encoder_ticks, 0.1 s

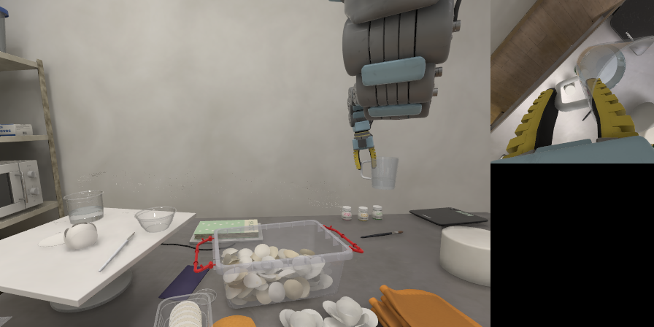R joints 26 33 -11 -1 -5 -32 16, 803 -174 219, -6 -14 -99, -35 -92 15, 40. Torso joints 321. Base. Camera -364 182 410, 98 16 -14, 16 -99 -4
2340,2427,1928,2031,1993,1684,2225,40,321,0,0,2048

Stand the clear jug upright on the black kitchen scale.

2373,2429,1934,2028,1981,1694,2081,32,321,0,0,2048
